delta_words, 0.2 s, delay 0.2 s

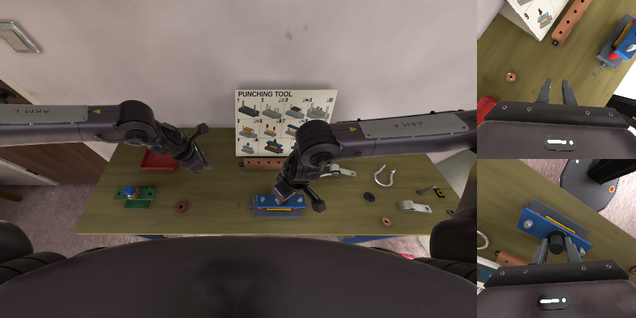R 154 534 188, 0 100 -1, -82 -1 -57, 33. L -110 499 303, 37 90 21, 49 0 -87, 22. Base. Head 0 57. Camera 652, 0 84 54, 100 0 0

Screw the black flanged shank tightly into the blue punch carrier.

R right 0 ccw 51 L right 0 B500500500 E501499
